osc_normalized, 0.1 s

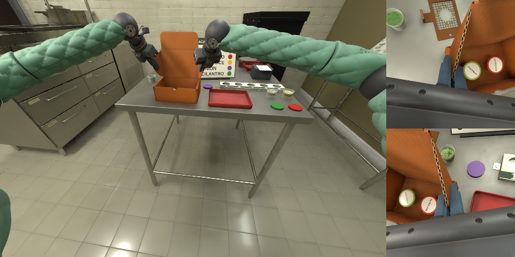R 870 58 145, 62 28 -73, 41 -91 0, 2. L 871 292 144, 52 -25 -82, -43 -90 0, 2. Base. Camera 148 13 346, 77 9 -63, 12 -99 0

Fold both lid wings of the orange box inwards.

[-0.010, 0.025, 0.001, 0.000, -0.011, -0.157, 1.00, -0.006, -0.025, 0.000, -0.001, 0.001, 0.145, 0.98, 0.000, 0.000, 0.000]
